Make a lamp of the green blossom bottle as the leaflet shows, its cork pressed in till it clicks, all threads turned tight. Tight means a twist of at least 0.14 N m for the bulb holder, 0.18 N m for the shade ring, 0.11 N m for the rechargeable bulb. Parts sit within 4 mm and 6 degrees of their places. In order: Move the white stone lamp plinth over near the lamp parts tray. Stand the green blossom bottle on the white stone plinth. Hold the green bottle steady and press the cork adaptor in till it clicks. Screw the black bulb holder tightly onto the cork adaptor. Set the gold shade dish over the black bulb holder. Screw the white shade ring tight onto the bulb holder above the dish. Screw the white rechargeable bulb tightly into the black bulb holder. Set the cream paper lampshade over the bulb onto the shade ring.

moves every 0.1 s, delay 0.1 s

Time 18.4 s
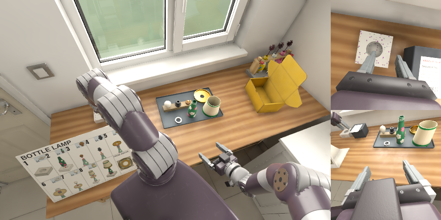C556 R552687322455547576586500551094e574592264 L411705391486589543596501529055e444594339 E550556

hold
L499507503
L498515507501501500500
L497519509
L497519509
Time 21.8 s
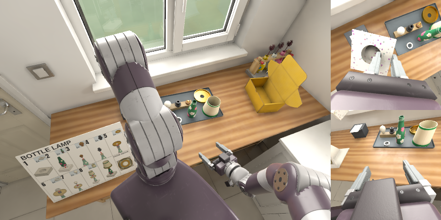C556 R552687322455547576586500551094e574592265 L482667366520589541590500457031e480551317 E550556

L554519476500524500500e512510513
L552522476501524500500e514515516
L550525476501525500500
L549527476501525501500
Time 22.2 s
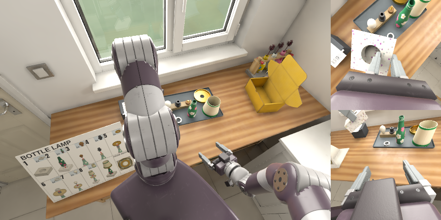C556 R552686322455547576586500551094e574592264 L502676357532589532571499430031e486557324 E550556

L548529476502525500500
L546530476502525500500
L545531476502525500500
L543532477502524500500
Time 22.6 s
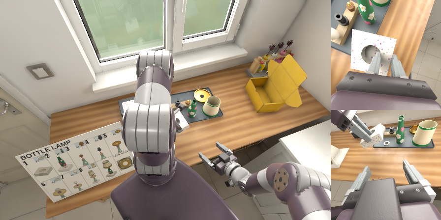C556 R552686322455547576586500551094e573592264 L523692347542589518540499408031e497572330 E550556

L538530480502521500500
Re500500501 L531526483502517499500e527529508
L521519488502511499500
L512513493502507500500
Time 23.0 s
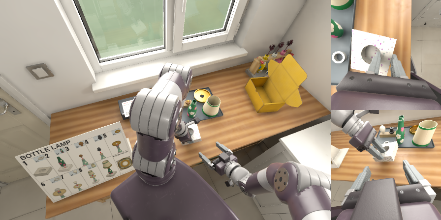C556 R552686322455547576586500551094e573591264 L537706339545589505514499401031e509584334 E550556

L507508496502504499500
L504505496502502499500
L502501498e505505504
Le503502506
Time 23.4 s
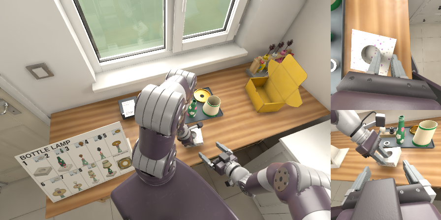C556 R552687322455547576586500551094e573592265 L539710339545589505511501401031e512589335 E550556

L501498500500501499500
hold
hold
hold
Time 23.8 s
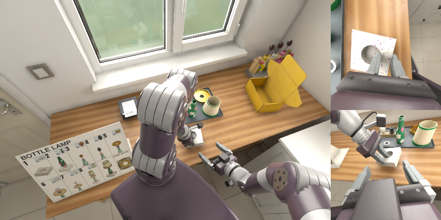C556 R552687322455547576586500551094e573592265 L539710339545589505510500401031e512589336 E550556

L500499499
L500501499
L500503500
L500504500499500500500
L499496499500500500500
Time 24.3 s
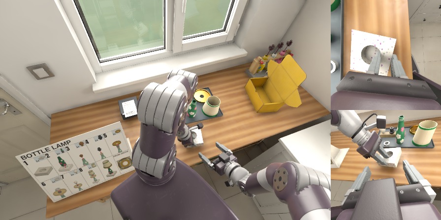C556 R552687323455547576586500551094e573592265 L539711339545589505510501400031e512591336 E550556

L498494499
L499496500500499499500
L499497499
hold
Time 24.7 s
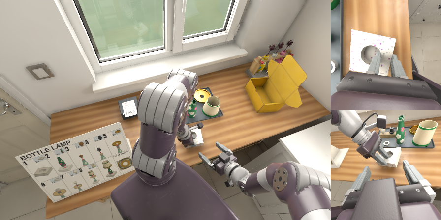C556 R552687322455547576586500551094e573592264 L539710339545589504510499401031e512590336 E550556

hold
L501498499502500502500
L502500499502500504500
L502501499503500505500
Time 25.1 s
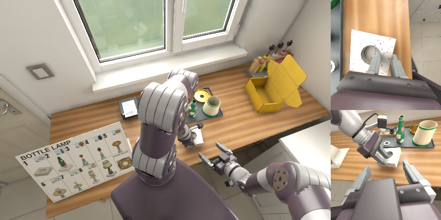C556 R552687322455547576586500551094e573592265 L539711339543590505511500401031e514590335 E550556

L502501499503500506500
L503502498502501507500
L503502498502501508500
L503502498503500507500
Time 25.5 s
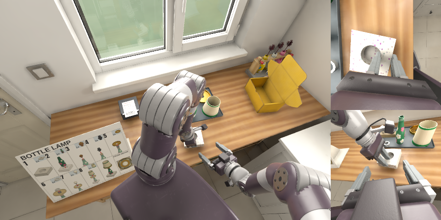C556 R552687322455547576586500551094e573592265 L540713339532594506510503401031e520590331 E550556

L503501499503500505500
L502500498502500503500
L501500498501500501500
L501500499501500500500
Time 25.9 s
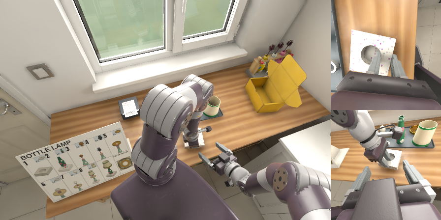C556 R552687322455547576586500551094e573592265 L541715339524597508509506401031e523590328 E550556

L501499499501500500500
hold
hold
L500497498
hold
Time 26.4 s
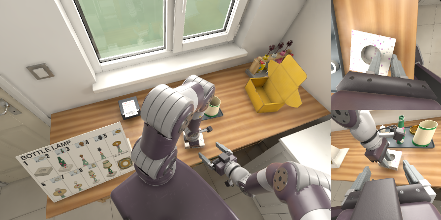C556 R552687322455547576586500551094e574592265 L541715338523597508509506401031e523590328 E550556

hold
hold
hold
L499497498
hold
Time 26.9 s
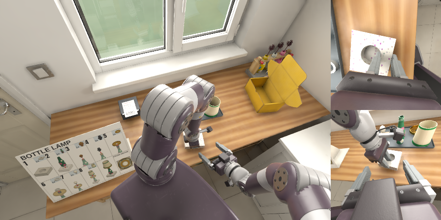C556 R552687322455547576586500551094e573592265 L541715338523597508509506401031e523590327 E550556

hold
hold
L500499499500500500515
hold
hold
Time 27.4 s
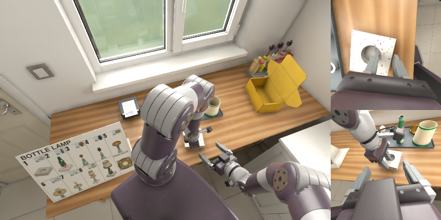C556 R552687322455547576586500551094e573592265 L541715338523597507509505401046e523590328 E550556

L500499500
L500497500
L500486502501499500500
L500474506501497499505
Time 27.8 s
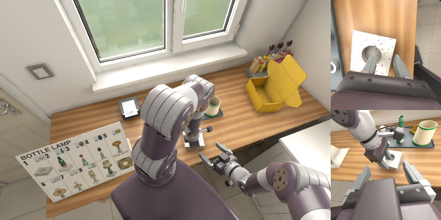C556 R552687322455547576586500551094e573592265 L541712339523597508510506401046e522588327 E550556

L499464518500492497500
R499500500 L497458530500486495503
R498505509 L496457540500483494500
R496511517 L496458546500482494500
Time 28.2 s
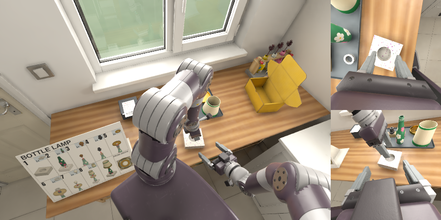C556 R551688324455547576586500551094e573593266 L541695351528595513528505404054e517572332 E550556

R495514521 L496462551501481494500
R494515522 L496467553501482493500
R494512517 L496474551501484494500
R496508511 L495480547501487495500
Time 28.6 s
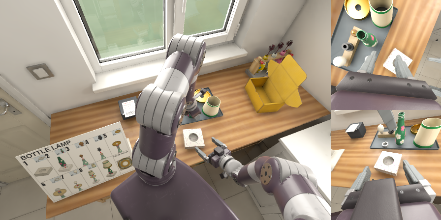C556 R549694333455547576586500551094e570601271 L539681373532592522552502415054e512562340 E550556

R497504506 L496486536501491497500
R499502503 L498490524501494498500
L499493515501496499500
R500500499 L499495509501498499500
